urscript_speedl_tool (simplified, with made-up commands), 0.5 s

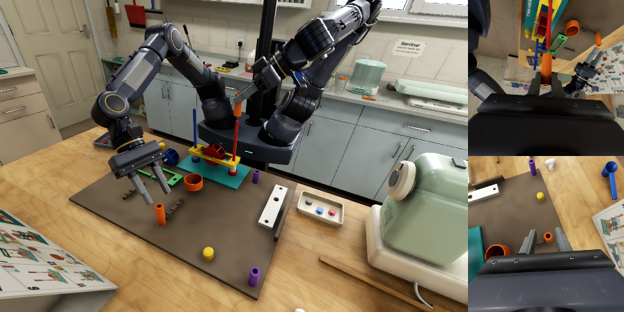R -157 381 381, 51 75 -43, -64 0 -77, 39. L 30 201 590, -71 70 12, -17 -1 -99, 20. Base. Camera 491, 4 56 83, 100 -7 0

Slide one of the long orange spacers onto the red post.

right: speedl(in_tool([0.001, 0.004, 0.002, 0.00, 0.00, 0.00]), a=5)
right: rq_move(165)
left: speedl(in_tool([0.003, 0.001, 0.001, 0.00, 0.00, 0.00]), a=5)
left: rq_move(255)
set_base([0.000, 0.000, 0.000])
